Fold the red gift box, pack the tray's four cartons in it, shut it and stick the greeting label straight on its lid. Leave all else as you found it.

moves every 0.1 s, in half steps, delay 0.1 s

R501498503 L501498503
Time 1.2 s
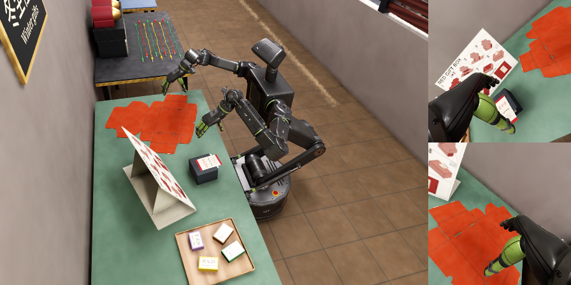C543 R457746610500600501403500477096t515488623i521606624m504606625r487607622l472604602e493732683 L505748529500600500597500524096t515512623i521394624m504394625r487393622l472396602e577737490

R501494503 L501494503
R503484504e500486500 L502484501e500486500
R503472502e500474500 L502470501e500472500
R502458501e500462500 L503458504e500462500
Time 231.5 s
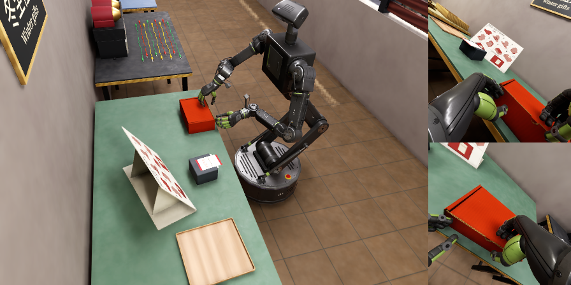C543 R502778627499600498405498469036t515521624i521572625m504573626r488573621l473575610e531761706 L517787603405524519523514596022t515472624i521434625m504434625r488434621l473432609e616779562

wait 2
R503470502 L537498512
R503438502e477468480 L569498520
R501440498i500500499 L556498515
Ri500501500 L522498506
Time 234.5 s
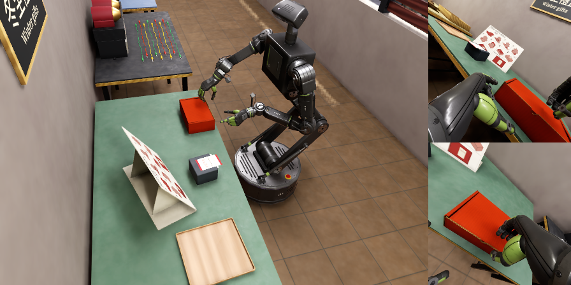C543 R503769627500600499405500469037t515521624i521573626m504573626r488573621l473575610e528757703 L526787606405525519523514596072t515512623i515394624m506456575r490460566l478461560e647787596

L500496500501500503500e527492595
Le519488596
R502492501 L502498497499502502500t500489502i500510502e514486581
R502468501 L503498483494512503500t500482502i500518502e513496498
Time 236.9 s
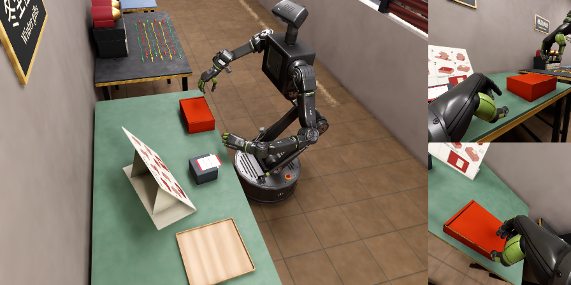C543 R503754627500600500405500469037t515521624i521573626m504573626r488573621l473575610e522746700 L528783554457561567584555504017t515476624i515431625m506457574r490459566l479461560e635773554

L506490428467486509500
L507494435472480514500
L507494442474478518500
L506494448477478521500
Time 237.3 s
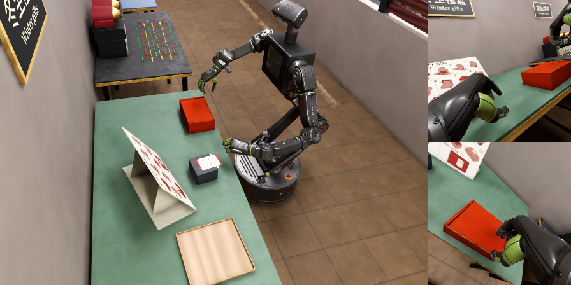C543 R503754627500600500405500469037t515521624i521573626m504573626r488573621l473575610e522746700 L529782536444570544578563499017t515476624i515431625m506457574r490459566l479461560e637770551

L506494453478478522500
L505496455480478523500
L505498455481478526500
L506496457483480527500e480536544
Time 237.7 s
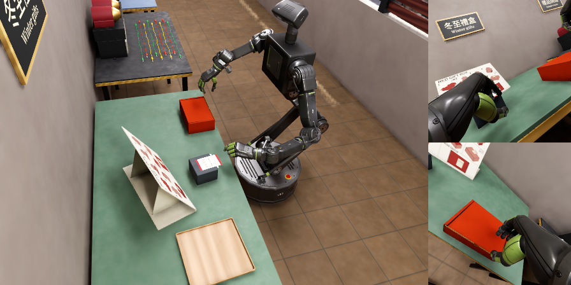C543 R503754627500600500405500469037t515521624i521573626m504573626r488573621l473575610e522746700 L530781525427564523566575500017t515476624i515431625m506457574r490459566l479461560e638775557

L505496459484480528500
L504498461484480528500
L505498464485482526500
L503498479490490517500
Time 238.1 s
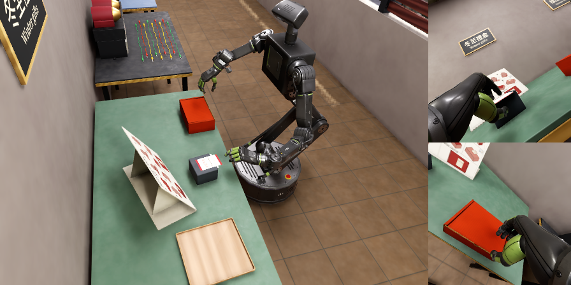C543 R503754627500600500405500469037t515521624i521573626m504573626r488573621l473575610e522747700 L530781515413550505550587499017t515476624i515431625m506457574r490459566l479461560e631782566

hold
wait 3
L501496503
hold
L503496504
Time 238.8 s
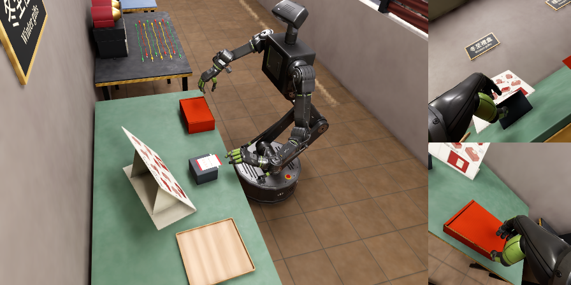C543 R503754627500600500405500469037t515521624i521573626m504573626r488573621l473575610e522747700 L530780514412547503547588498017t515476624i515431625m506457574r490459566l479461560e630782566

L503496504
hold
hold
L474500501
L450504499
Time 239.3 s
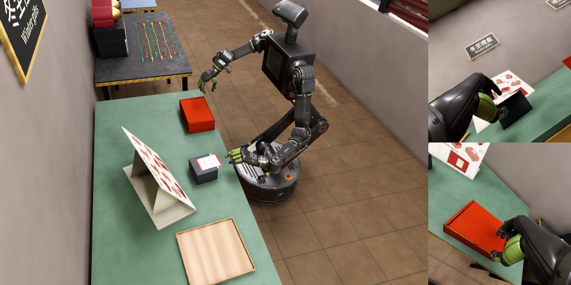C543 R503754627500600500405500469037t515521624i521573626m504573626r488573621l473575610e522747700 L530780514412547503547588498017t515476624i515431625m506457574r490459566l479461560e629782566

R500498504 L445502499
L459498500t500494500i500504500
L468496500
L472496500t500495500i500505500
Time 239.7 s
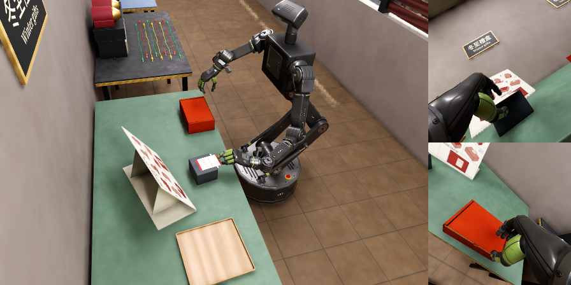C543 R502754628500600500405500469037t515521624i521573626m504573626r488573621l473575610e522747700 L519781513412547503547588498013t515473624i515433625m506457574r490459566l479461560e621781564

L483496502t500496500i500505500
Lt500496500i500505500
L501498503t500496500i500505500
Lt500495500i500505500
